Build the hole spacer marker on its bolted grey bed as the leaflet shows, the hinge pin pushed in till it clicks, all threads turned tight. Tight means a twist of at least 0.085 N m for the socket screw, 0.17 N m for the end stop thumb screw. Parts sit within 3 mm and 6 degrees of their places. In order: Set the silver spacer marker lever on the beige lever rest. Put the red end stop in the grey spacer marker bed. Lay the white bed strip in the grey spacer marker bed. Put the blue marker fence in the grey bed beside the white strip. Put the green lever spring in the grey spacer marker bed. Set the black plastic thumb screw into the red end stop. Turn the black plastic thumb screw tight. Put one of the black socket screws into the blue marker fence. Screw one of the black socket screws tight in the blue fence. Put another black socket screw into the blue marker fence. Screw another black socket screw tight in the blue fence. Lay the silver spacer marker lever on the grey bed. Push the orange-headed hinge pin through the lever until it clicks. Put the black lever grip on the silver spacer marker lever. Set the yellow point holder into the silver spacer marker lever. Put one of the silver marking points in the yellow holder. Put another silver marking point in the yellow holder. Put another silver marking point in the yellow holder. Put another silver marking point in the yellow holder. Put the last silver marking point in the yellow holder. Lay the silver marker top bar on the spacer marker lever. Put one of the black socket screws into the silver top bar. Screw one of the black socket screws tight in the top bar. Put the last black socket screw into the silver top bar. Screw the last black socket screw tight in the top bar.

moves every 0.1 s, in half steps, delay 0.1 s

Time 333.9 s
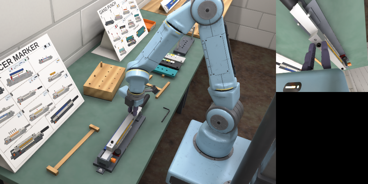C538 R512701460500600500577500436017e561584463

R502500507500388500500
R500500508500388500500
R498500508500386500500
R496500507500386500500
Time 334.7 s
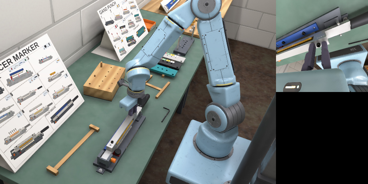C538 R512700463500600500550500586017e563588480

R495502497500434500500
R498502500500470500500
hold
hold
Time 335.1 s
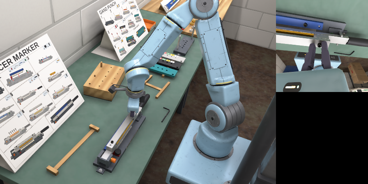C538 R511701463499600500504500600017e563590485

R500500500500502500483
hold
R500500500500500500500
hold
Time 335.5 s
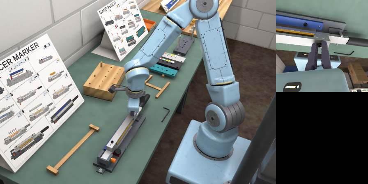C538 R511701463499600500505500600009e563590484

R500500500
hold
R500500500500506500500
R502500500500534500500
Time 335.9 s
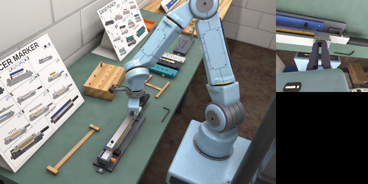C538 R511701463499600500505500600008e563590484

R502500499500566500500
R503500497500592500500
R503500497500606500500
R503500495500610500500
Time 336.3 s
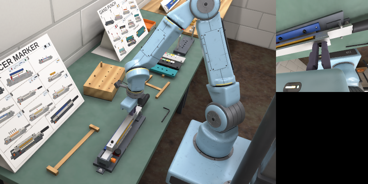C538 R511701463500600500556500583009e563588480

R503500495500614500500
R501500494500616500500
R501500496500612500500
R499500496500614500500
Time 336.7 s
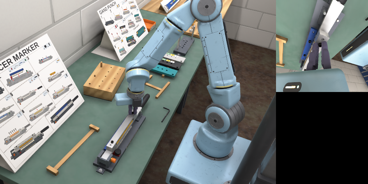C538 R512701462500600500599500511009e562585471

R499500496500612500500
R499500496500612500500
R497500495500614500500
R497500497500614500500
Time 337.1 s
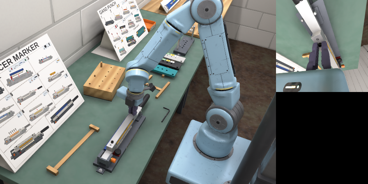C538 R511701461499600500566500425009e560584462

R497500497500614500500
R496500499500614500500
R496500499500612500500
R496500501500612500500
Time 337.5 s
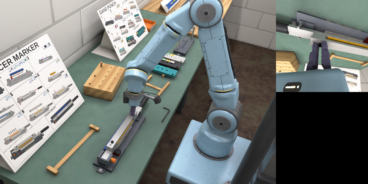C538 R511701461499600500496500400009e559583458

R496500501500612500500
R498500501500614500500
R497500503500614500500
R497500503500612500500
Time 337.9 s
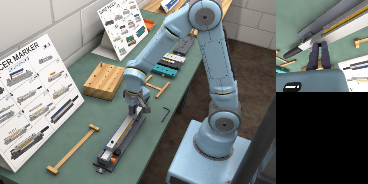C538 R510701461499600500422499437009e558583452

R499500504498616500500
R499500504500616500500
R501500504500614500500
R501500502500612500500e496500484
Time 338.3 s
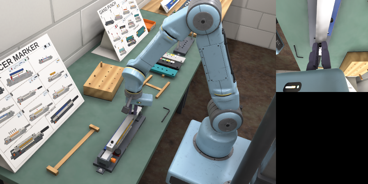C538 R510701462499600501402499519008e556584447

R501500502500612500500
R503500503500612500500
R503500503500616502500
R504500501500616502500
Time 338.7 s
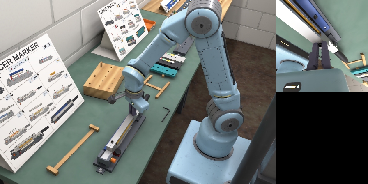C538 R510701463500600501449499586008e555584442

R504500501500612500500
R504500499500600500500
R502500499500582500500
R502500499500548500500
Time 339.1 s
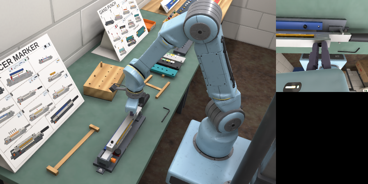C538 R511701463499600500525500597008e553585436

hold
hold
R500500500500500500510
R500500500500500500508
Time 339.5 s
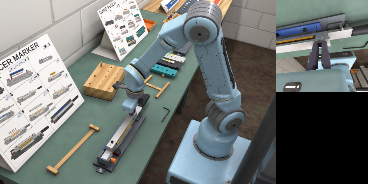C538 R511701463499600501538500592009e553585434

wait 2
R500500500
R501498502
R503498505500494500500
R500498506500466500500
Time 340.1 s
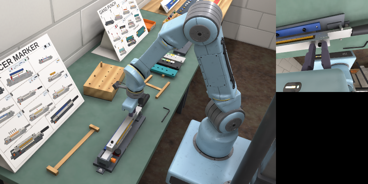C538 R511701463500600501538500593017e553585434

R495500503500434500500
R494500500500410500500
R494500500500396500500
R492500498500388500500
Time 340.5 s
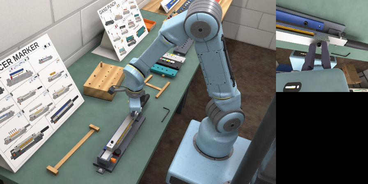C538 R510700463499600501484499599017e554584438

R493500496500386500500
R493500494500384500500
R495500495500388500500
R496500493500388500500
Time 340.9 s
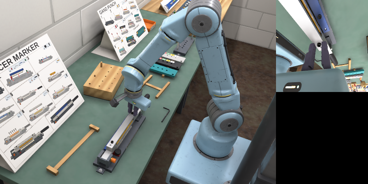C538 R509701463499600500415499553017e555584444

R498500493500386498500
R500500494500386498500
R502500492500386500500
R504500493500386500500
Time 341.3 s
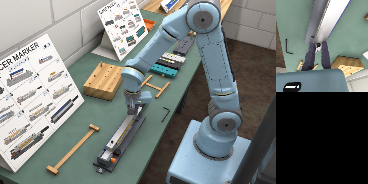C538 R509701461499600500405500470017e556584449

R506500493500388500500
R505500495500384500500
R507500496500388500500
R507500498500386500500
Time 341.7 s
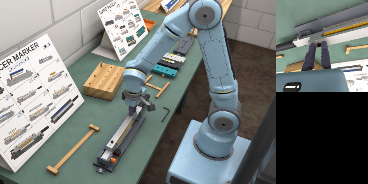C538 R510701460499600500461500408017e558583454

R508500500500386500500
R508500502500386500500
R508500502500388500500
R507500504500386500500e510504534
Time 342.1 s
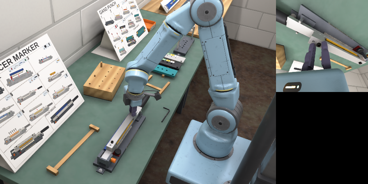C538 R511701460500600500544500410017e560583459

R507500506500386500500
R504500507500386500500
R502500507500388500500
R500500508500386500500
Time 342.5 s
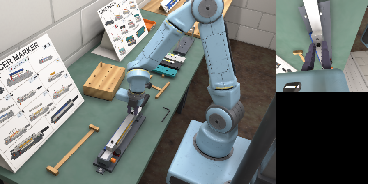C538 R513701461500600500597500475017e562584466

R500500508500388500500
R498500508500386500500
R496500507500386500500
R494502507498386500500
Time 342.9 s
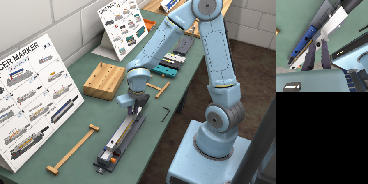C538 R513700463500600501582500557017e563586474

R493500504498390500500
R494500500500402500500
R495500497500418500500
R497500497500452500500
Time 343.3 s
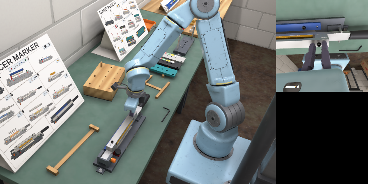C538 R511701463499600500518500598017e563589483

hold
hold
R500502500500500500484
hold
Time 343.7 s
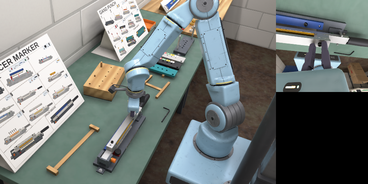C538 R511701463499600500504500600017e563590485

R500500500
hold
hold
hold
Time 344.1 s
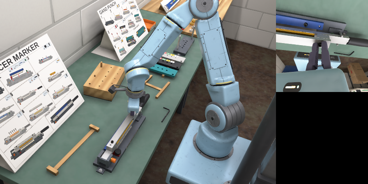C538 R511701463499600500504500600009e563590485

R500500500500506500500
R502498499500536500500
R503498497500568500500
R503498497500592500500
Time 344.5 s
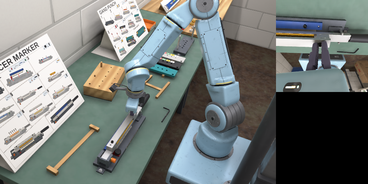C538 R511701463499600500523500597009e563590483

R503498497500608500500
R503498497500616500500
R503498497500620500500
R501498496500616500500
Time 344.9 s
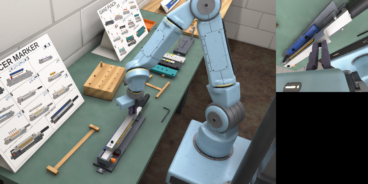C538 R512701462500600500587500550009e562587475

R501498496500616500500
R499498496500616500500
R499498496500616500500
R499498496500618500500
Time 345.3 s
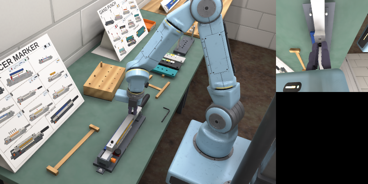C538 R512701461500600500594500465009e561585467

R497498495500616500500
R497498497500616500500
R496498499500616500500
R496498499500618500500
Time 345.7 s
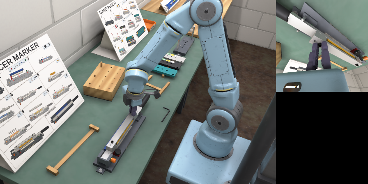C538 R511701461499600500532500405009e560584460

R496498499500616500500
R496498501500618500500
R496498501500618500500
R497498503500616500500
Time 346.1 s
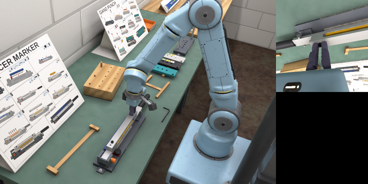C538 R510701461499600500447500415009e558583454

R499498504500616500500
R499498504500616500500
R501498504498618500500
R501498502498616500500
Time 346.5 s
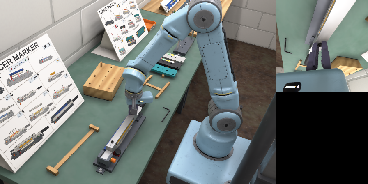C538 R510701461499600500401499488009e557583449

R501498502500614498500
R503498503500618498500e495502480
R503498503500616500500
R504498501500618502500
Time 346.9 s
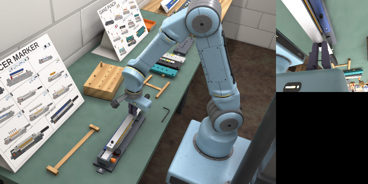C538 R510701462500600501427499568009e555584444

R504498499500616502500
R504498499498616500500
R504500499498616500500
R504500499500602500500
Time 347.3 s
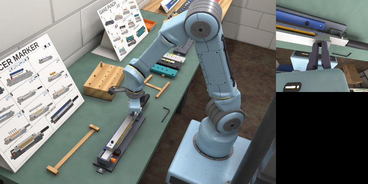C538 R511701463499600500506500600009e554584438

R505500497500584500500e492508461
R503500497500548500500
R500500498
R500500498500502500500
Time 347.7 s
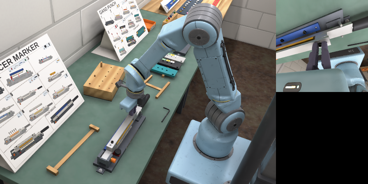C538 R511701463499600501554500584009e552586431

hold
hold
R500500498500498500521
hold
hold
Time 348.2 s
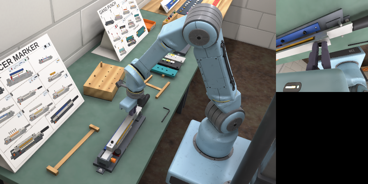C538 R511701463499600501554500584011e552586431

R499500498
hold
R500498500
R501496502500500500500e500500492
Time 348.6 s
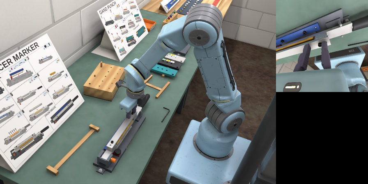C538 R511701463499600501554500584030e552586431

R503488503e505498487
R502478500e514496487
R495454503e527490482
R488430505e538488475
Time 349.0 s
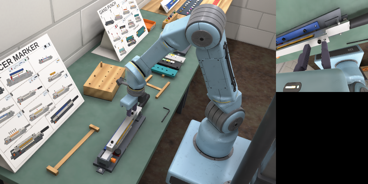C538 R512697463499600501554500584030e554585428

R482410506e542488472
R480402507e539492471
R479412509e525496475
R483438508e511498488
